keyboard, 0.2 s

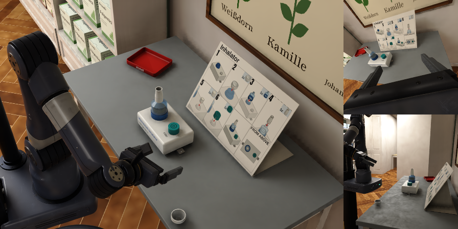R -27 934 821, 56 46 69, 76 3 -64, 110. Camera 1217, 0 68 73, 100 0 0

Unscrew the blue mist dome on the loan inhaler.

> a1 r1 w39 k3 j2
